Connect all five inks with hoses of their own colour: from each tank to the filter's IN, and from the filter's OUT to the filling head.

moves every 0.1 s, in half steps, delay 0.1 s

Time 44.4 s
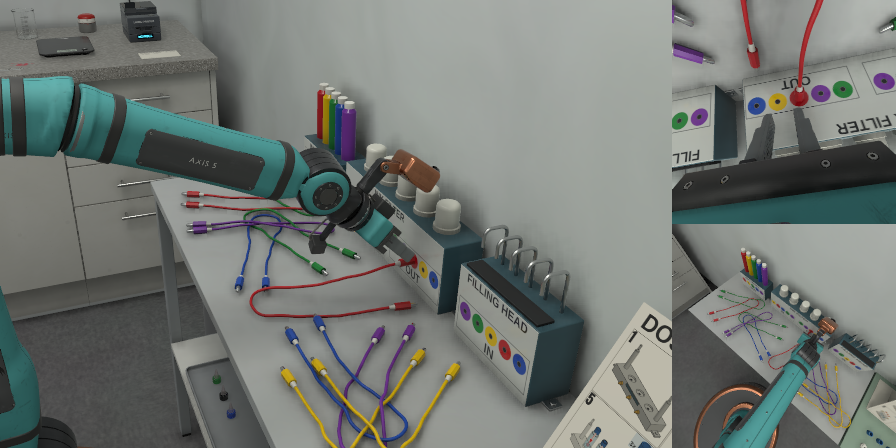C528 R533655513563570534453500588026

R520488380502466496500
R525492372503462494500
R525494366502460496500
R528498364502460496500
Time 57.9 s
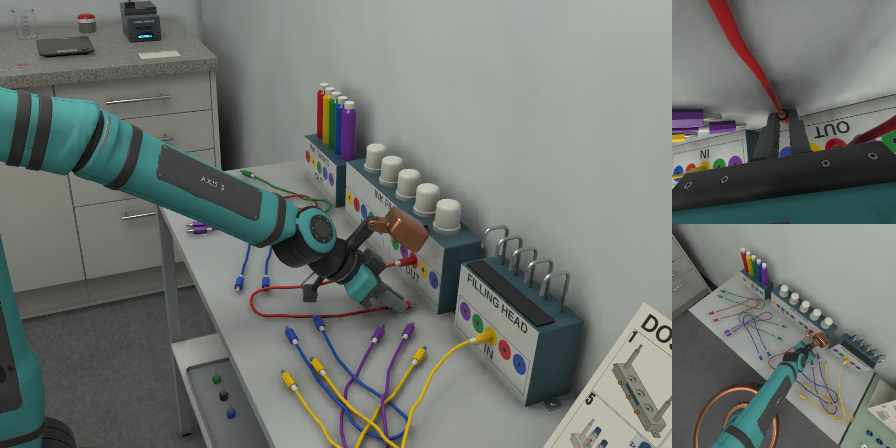C528 R533678508572567518476500597013

R502386454500496500500
R509374443
R515374431500494500500
R523386418500492498500
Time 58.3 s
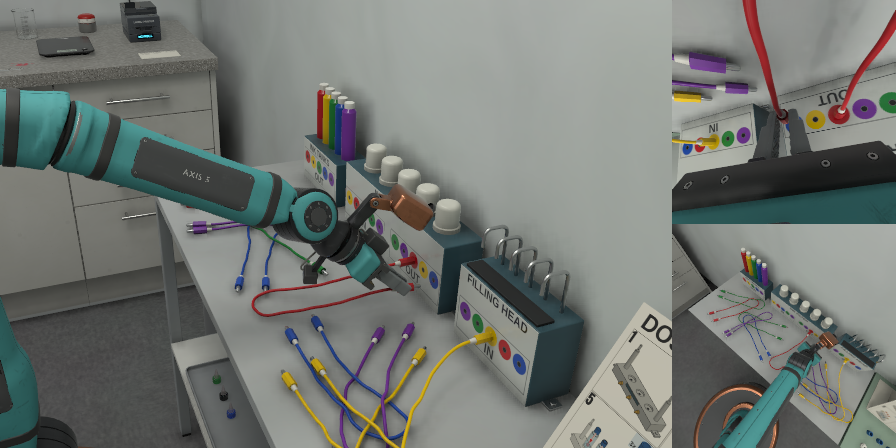C528 R533663502572567519474500597013

R529404403500490498500
R533434385500490498500
R535460371500490500500
R534488365500490500500
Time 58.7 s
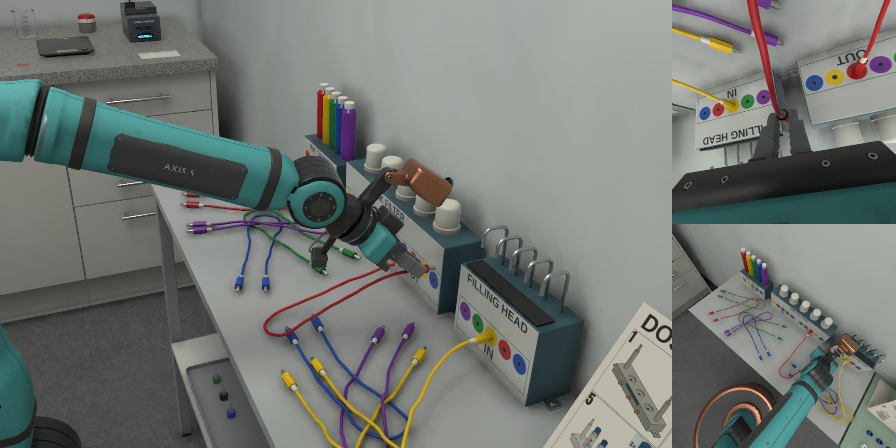C528 R537648488571567523470500595013

R534508363500490500500
R537532370500490498500
R542552380498490498500
R550562410498492498500
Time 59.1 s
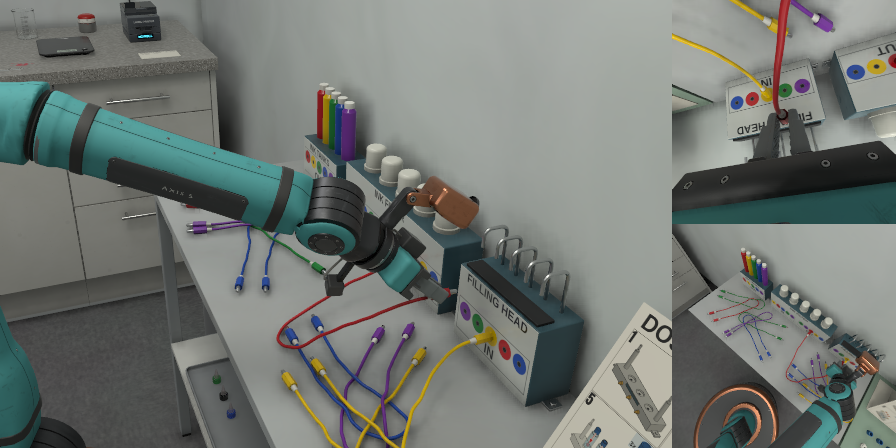C528 R543647467570567527465499594013

R558564441498494500500
R558554473
R549540492
R532522500
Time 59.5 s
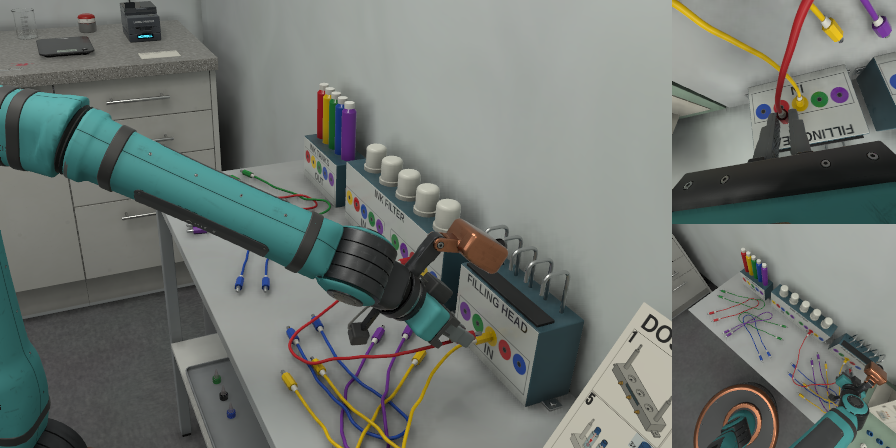C528 R551657456569567529461500592013

R516508502
hold
hold
hold
